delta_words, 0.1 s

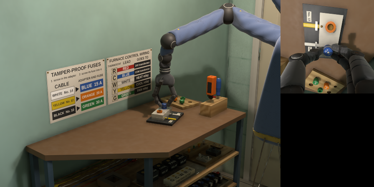R 131 728 2212, 0 100 0, -93 0 37, 21, tips 0 -22 176, 15 21 178, -15 22 178. Camera 808, 0 29 96, 100 1 0

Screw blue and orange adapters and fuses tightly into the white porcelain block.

R up 1 near 1 ccw 9 open 5t500497500i500503500m500504500
